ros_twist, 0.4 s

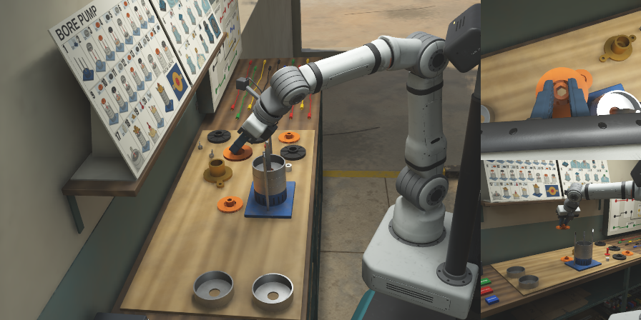R 443 355 249, 64 9 -77, 14 -99 0, 18. Base. Camera -178 1279 871, 48 -71 -51, -86 -51 -9

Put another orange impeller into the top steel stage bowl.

twist: {linear: {x: -0.033, y: -0.192, z: 0.017}, angular: {x: 0.01, y: 0.01, z: 0.36}}
gripper: {position: 0.000}
cmd_vel: {linear: {x: 0.000, y: 0.000}, angular: {z: 0.000}}
